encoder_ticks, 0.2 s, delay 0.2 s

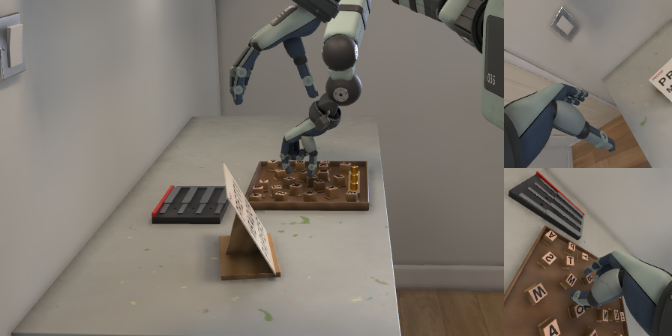R joints 126 45 23 130 58 38 22, 414 -342 57, 0 0 -100, 78 -63 0, 24, tips 13 14 105, 13 65 105, 5 37 62, -8 34 56. L joints 157 33 38 108 50 -14 -21, 520 213 329, 0 0 -100, -100 0 0, 81, tips 13 10 103, 18 -89 104, 3 -89 105, -11 -90 102. Torso joints 725. Base. Camera 642 1304 540, -8 -96 -28, -100 9 -4
3485,2565,2312,3526,2703,2480,2298,24,13,14,105,13,65,105,5,37,62,-8,34,56,3832,2421,2485,3281,2622,1894,1809,81,13,10,103,18,-89,104,3,-89,105,-11,-90,102,725,0,0,2048

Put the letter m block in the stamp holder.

3442,2543,2322,3494,2683,2489,2298,15,13,20,105,13,60,105,5,37,63,-8,34,56,3832,2420,2486,3281,2622,1894,1809,81,13,10,103,18,-89,104,3,-89,105,-11,-90,102,725,0,0,2048
